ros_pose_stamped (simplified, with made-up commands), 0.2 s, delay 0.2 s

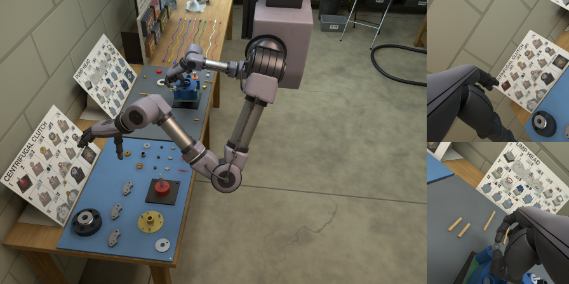R 465 -325 121, 0 0 -100, 100 1 0, 4, tips 15 33 108, 22 60 109, 5 44 64, -12 42 58, -27 39 53. L 523 386 388, 26 20 -94, -95 24 -21, 96, tips 15 12 123, 26 -105 124, 5 -106 125, -16 -106 122, -40 -102 103. Base. Camera 68 1139 1213, 10 -71 -70, -99 -13 0
right_pose: {position: {x: 0.4647, y: -0.3254, z: 0.1212}, orientation: {x: 0.705, y: 0.709, z: -0.002, w: 0.000}}
right_gripper: {position: 0.0038}
right_thumb: {thumb_x: 0.0151, thumb_y: 0.0331, thumb_z: 0.1080}
right_index: {index_x: 0.0221, index_y: 0.0599, index_z: 0.1091}
right_middle: {middle_x: 0.0050, middle_y: 0.0439, middle_z: 0.0641}
right_ring: {ring_x: -0.0117, ring_y: 0.0420, ring_z: 0.0577}
right_little: {little_x: -0.0274, little_y: 0.0387, little_z: 0.0526}
left_pose: {position: {x: 0.5226, y: 0.3864, z: 0.3881}, orientation: {x: -0.616, y: 0.770, z: -0.004, w: 0.168}}
left_gripper: {position: 0.0960}
left_thumb: {thumb_x: 0.0150, thumb_y: 0.0120, thumb_z: 0.1231}
left_index: {index_x: 0.0259, index_y: -0.1054, index_z: 0.1244}
left_middle: {middle_x: 0.0050, middle_y: -0.1062, middle_z: 0.1253}
left_ring: {ring_x: -0.0161, ring_y: -0.1063, ring_z: 0.1217}
left_little: {little_x: -0.0397, little_y: -0.1020, little_z: 0.1032}
base: {forward: 0.0000, left: 0.0000, turn_left: 0.000}

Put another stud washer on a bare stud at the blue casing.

right_pose: {position: {x: 0.4652, y: -0.3270, z: 0.1161}, orientation: {x: 0.705, y: 0.709, z: -0.006, w: 0.005}}
right_gripper: {position: 0.0004}
right_thumb: {thumb_x: 0.0157, thumb_y: 0.0365, thumb_z: 0.1067}
right_index: {index_x: 0.0221, index_y: 0.0574, index_z: 0.1081}
right_middle: {middle_x: 0.0050, middle_y: 0.0440, middle_z: 0.0641}
right_ring: {ring_x: -0.0115, ring_y: 0.0420, ring_z: 0.0576}
right_little: {little_x: -0.0271, little_y: 0.0385, little_z: 0.0532}
left_pose: {position: {x: 0.5225, y: 0.3864, z: 0.3881}, orientation: {x: -0.616, y: 0.770, z: -0.004, w: 0.168}}
base: {forward: -0.0001, left: -0.0002, turn_left: 0.000}
